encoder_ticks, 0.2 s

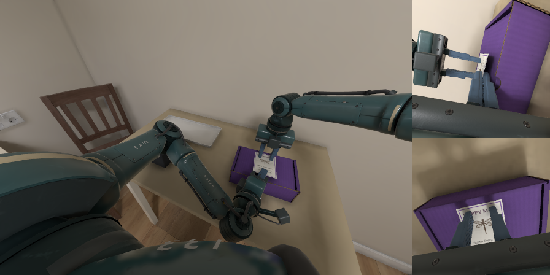R joints 106 0 -122 64 120 -70 48, 530 14 83, 0 0 -100, 12 -99 0, 29. L joints 71 19 -115 122 -21 -101 19, 442 7 82, 98 -15 -15, -15 -2 -99, 0. Torso joints 330. Base. Camera 104 41 469, 68 37 -64, 48 -88 0
3256,2043,663,2778,3414,1247,2594,29,2856,2260,738,3437,1808,904,2266,0,330,0,0,2048

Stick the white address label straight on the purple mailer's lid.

3253,2042,661,2775,3413,1248,2593,30,2856,2260,737,3438,1808,905,2265,2,330,0,0,2048
